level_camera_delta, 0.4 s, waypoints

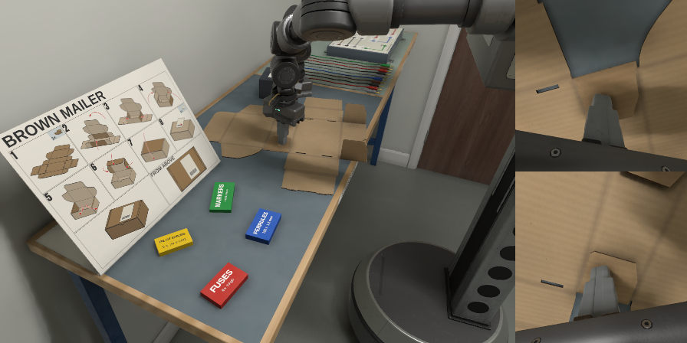R 100 544 1008, -1 100 -3, -95 -2 -30, 0. L 67 545 876, 1 100 2, -74 -1 67, 0. Base. Camera 566, -1 60 80, 100 1 0

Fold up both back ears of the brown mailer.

R505461500500502500540 L508459501499502500540 B500500500
